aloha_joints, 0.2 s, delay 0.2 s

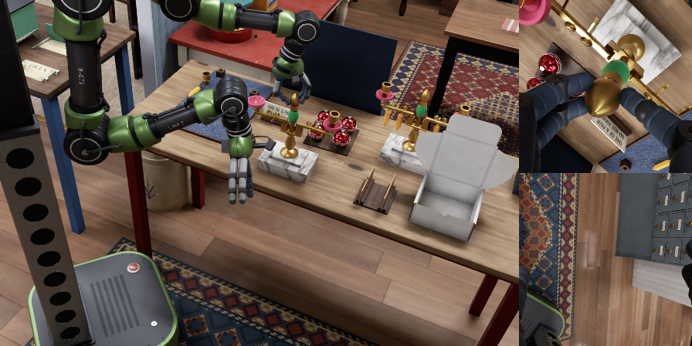R joints 21 -13 128 0 -103 100, 343 -413 286, -17 -61 -77, -51 -62 60, 126, tips 0 -75 146, 12 74 147, -12 74 147. L joints -26 51 35 5 -110 12, 658 -67 263, 25 -6 -97, -94 24 -26, 22, tips 0 20 145, 12 -19 146, -12 -20 145. Torso joints 800. Base. Camera -79 -1304 1221, 34 67 -66, 91 -42 5
[-0.459, 0.893, 0.607, 0.091, -1.928, 0.218, 0.17, 0.000, 0.020, 0.145, 0.012, -0.019, 0.146, -0.012, -0.020, 0.145, 0.359, -0.221, 2.229, 0.004, -1.796, 1.739, 1.00, 0.000, -0.075, 0.146, 0.012, 0.074, 0.147, -0.012, 0.074, 0.147, 0.800, 0.000, 0.000, 0.000]

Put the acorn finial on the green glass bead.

[-0.471, 0.872, 0.646, -0.346, -1.799, -0.895, 0.06, 0.000, 0.009, 0.141, 0.012, -0.012, 0.144, -0.012, -0.012, 0.143, 0.359, -0.220, 2.228, 0.004, -1.797, 1.739, 1.00, 0.000, -0.075, 0.146, 0.012, 0.074, 0.147, -0.012, 0.074, 0.147, 0.799, 0.000, 0.000, 0.000]
